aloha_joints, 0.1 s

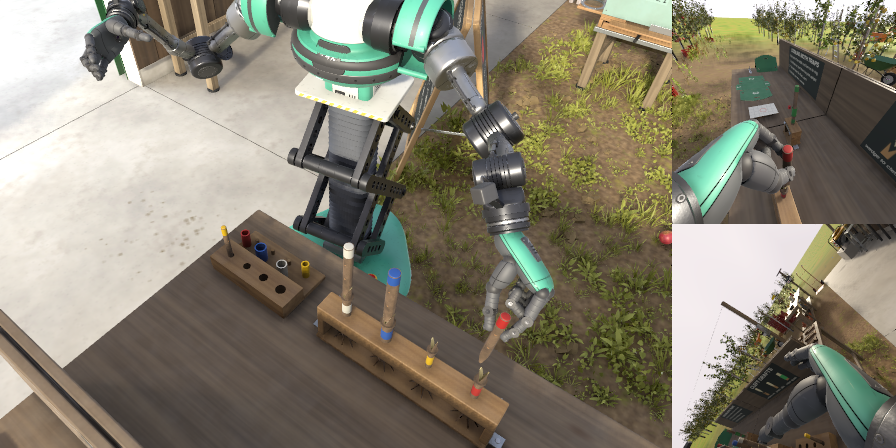R joints 14 42 27 124 -95 55 -103, 490 -270 424, 35 94 4, 93 -34 -10, 96, tips 15 -12 123, 21 106 124, 4 106 125, -13 107 122, -28 104 102. L joints 69 50 -22 63 24 -74 80, 670 578 302, 60 -12 -79, -19 -98 0, 3, tips 15 -35 124, 16 -60 125, 7 -45 63, -10 -43 56, -22 -42 51. Torso joints 255. Base. Camera 1144 567 953, -61 -32 -73, -47 88 0
[1.208, 0.865, -0.388, 1.101, 0.416, -1.296, 1.402, 0.03, 0.015, -0.035, 0.124, 0.016, -0.060, 0.125, 0.007, -0.045, 0.063, -0.010, -0.043, 0.056, -0.022, -0.042, 0.051, 0.252, 0.736, 0.469, 2.171, -1.664, 0.960, -1.790, 1.00, 0.015, -0.012, 0.123, 0.021, 0.106, 0.124, 0.004, 0.106, 0.125, -0.013, 0.107, 0.122, -0.028, 0.104, 0.102, 0.255, 0.000, 0.000, 0.000]

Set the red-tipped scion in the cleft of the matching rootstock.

[1.193, 0.868, -0.386, 1.085, 0.400, -1.277, 1.421, 0.00, 0.016, -0.046, 0.121, 0.017, -0.049, 0.122, 0.007, -0.045, 0.063, -0.010, -0.043, 0.056, -0.022, -0.042, 0.051, 0.252, 0.736, 0.469, 2.170, -1.663, 0.960, -1.791, 1.00, 0.015, -0.012, 0.123, 0.021, 0.106, 0.124, 0.004, 0.106, 0.125, -0.013, 0.107, 0.122, -0.028, 0.104, 0.102, 0.255, 0.000, 0.000, 0.000]
